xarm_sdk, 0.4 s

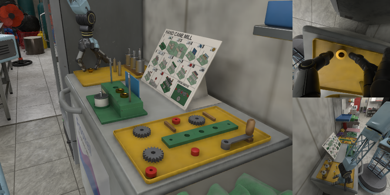R 726 -73 895, -1 0 -100, 80 -60 -1, 46, tips 0 -36 175, 30 124 157, 0 33 178, -30 124 157. Base. Camera -493 -784 1286, 88 26 -39, 29 -96 0
arm.set_servo_cartesian([725.9, -72.7, 895.3, -179.2, 0.3, 53.5])
arm.set_gripper_position(256)
arm.move_thumb(0.0, -35.9, 175.5)
arm.move_index(30.3, 124.3, 157.4)
arm.move_middle(0.0, 33.2, 177.8)
arm.move_ring(-30.3, 124.4, 157.0)
base.move(0.0, 0.0, 0.0)

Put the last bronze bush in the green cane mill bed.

arm.set_servo_cartesian([726.2, -72.8, 893.4, -179.4, 0.1, 53.4])
arm.set_gripper_position(232)
arm.move_thumb(0.0, -32.9, 175.5)
arm.move_index(30.3, 124.5, 157.7)
arm.move_middle(0.0, 30.2, 177.8)
arm.move_ring(-30.3, 124.4, 157.6)
